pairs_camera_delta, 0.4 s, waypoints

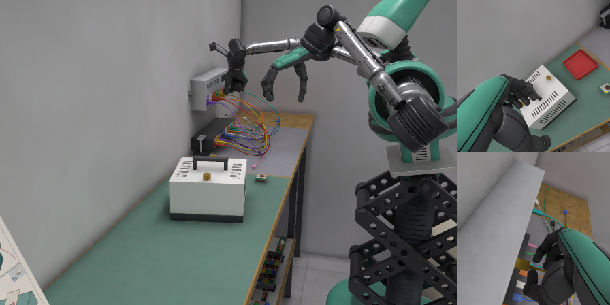R -6 -226 1853, -31 89 33, 36 -21 91, 4, tips 17 34 107, 18 61 107, 6 44 70, -10 40 64, -21 39 58. L 149 -146 1224, -1 95 30, 97 9 -24, 61, tips 15 -9 125, 21 -85 126, 4 -85 125, -12 -86 122, -27 -87 110. Base. Camera 538, 1 -95 -30

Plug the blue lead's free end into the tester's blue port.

R: position x=+13 y=-19 z=-7 rotation rx=+5.8 ry=-1.2 rz=+3.7 grip=+4 thumb thumb_x=+0 thumb_y=-2 thumb_z=+0 index index_x=+0 index_y=+2 index_z=+1 middle middle_x=+0 middle_y=+0 middle_z=+3 ring ring_x=+0 ring_y=+0 ring_z=+3 little little_x=+0 little_y=+0 little_z=+2 | L: position x=+0 y=+0 z=+0 grip=+1 thumb thumb_x=+0 thumb_y=+0 thumb_z=+0 index index_x=+0 index_y=+1 index_z=+0 middle middle_x=+0 middle_y=+0 middle_z=+0 ring ring_x=+0 ring_y=+0 ring_z=+0 little little_x=+0 little_y=+0 little_z=+0 | base forward=-1 left=+0 turn_left=+0.0
